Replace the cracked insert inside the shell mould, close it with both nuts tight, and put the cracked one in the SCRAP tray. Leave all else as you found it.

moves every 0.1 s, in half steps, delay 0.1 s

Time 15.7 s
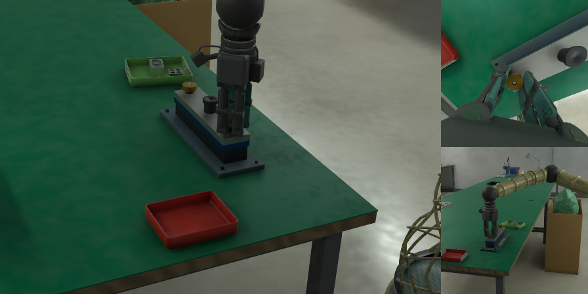C528 R514655564500600500511500599028e542578679

R504496500500396498500
R504496500500402500500
R504496500500414500500
R504496500502436500500
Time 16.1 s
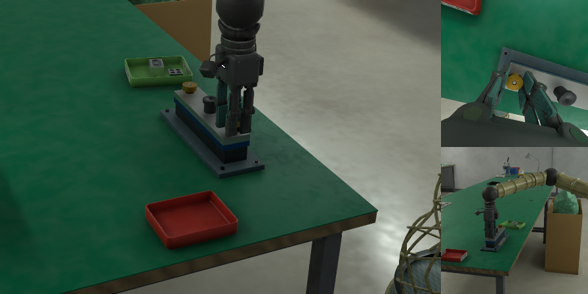C528 R514655564500600500449500586028e541582680

R504496500502470500500
hold
hold
R504496500500500500514
hold
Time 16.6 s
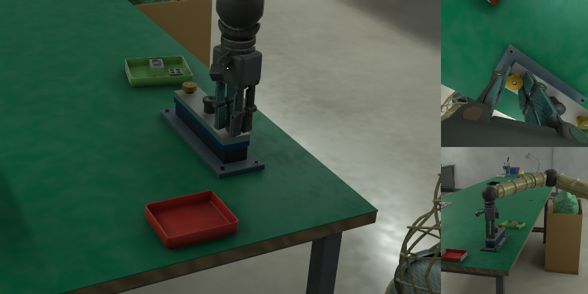C528 R514655564500600500432500573028e540583680

hold
hold
R500502500502504498500
R500500500502528498500
